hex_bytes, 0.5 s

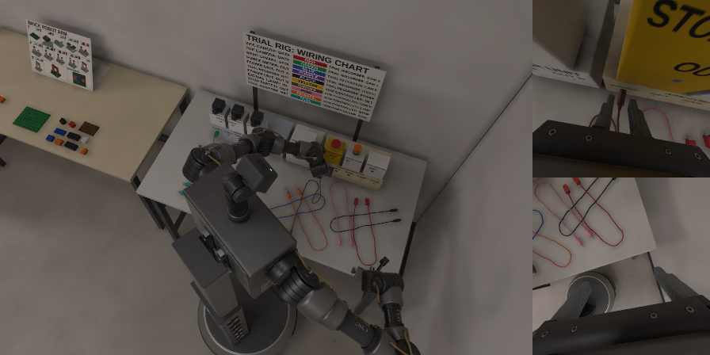R 385 1665 456, 16 93 33, 89 0 -45, 110. L 253 1790 1014, 19 87 46, 92 0 -38, 25. Base. Camera 1874, -1 88 48, 100 1 0

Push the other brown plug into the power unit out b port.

8008008008008008000006BB80754C601817B74C65800800800
